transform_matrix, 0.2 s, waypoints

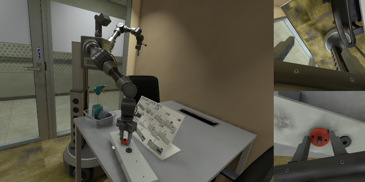R 426 -688 834, 0 0 -100, 83 -56 0, 45. L 426 468 1283, 0 0 -100, 0 -100 0, 110. Base. Camera 464 -1387 1313, 0 97 -26, 99 3 10
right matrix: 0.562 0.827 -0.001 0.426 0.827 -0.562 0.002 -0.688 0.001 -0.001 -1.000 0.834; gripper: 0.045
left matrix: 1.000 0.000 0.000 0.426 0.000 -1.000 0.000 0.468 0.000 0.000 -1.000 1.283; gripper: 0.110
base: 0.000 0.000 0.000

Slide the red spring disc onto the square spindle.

right matrix: 0.562 0.827 0.001 0.425 0.827 -0.562 0.001 -0.688 0.001 0.000 -1.000 0.823; gripper: 0.035
